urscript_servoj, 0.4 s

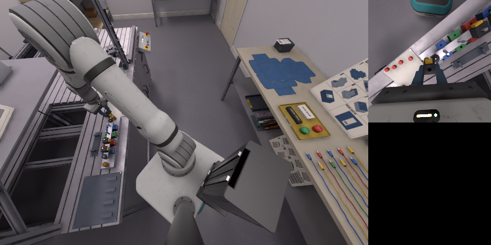R joints -3 32 109 0 39 -8, 570 27 121, 1 0 -100, -20 98 0, 27. Torso joints 517. Base. Camera -39 96 734, 28 -40 -87, -82 -57 0
servoj([-0.0541, 0.5663, 1.8951, -0.0035, 0.6724, -0.1398])
rq_move(192)
set_torso([0.517])
set_base([0.000, 0.000, 0.0000])

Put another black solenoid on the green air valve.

servoj([-0.1985, 0.4480, 2.0413, 0.0037, 0.6512, -0.4378])
rq_move(255)
set_base([0.000, 0.000, -0.0001])
